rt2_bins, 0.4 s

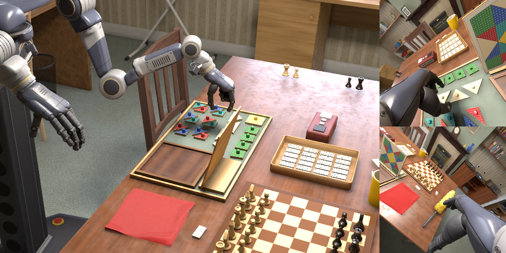R 325 -449 362, 0 0 -100, 100 0 0, 96, tips 15 -12 123, 21 106 124, 4 106 125, -13 107 122, -28 104 102. L 585 231 124, -1 -1 -100, -100 -7 1, 26, tips 15 -18 125, 15 -74 126, 6 -43 74, -10 -40 66, -22 -39 60. Base. Camera 873 -1413 1024, -20 84 -51, 97 25 2

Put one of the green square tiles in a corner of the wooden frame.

0 128 128 128 128 128 128 0 128 128 128 128 128 128 128 128 128 128 128 128 128 128 128 185 158 90 128 129 187 226 128 124 128 128 132 127 128 128 128 128 128 128 128 128 127 128 128 128
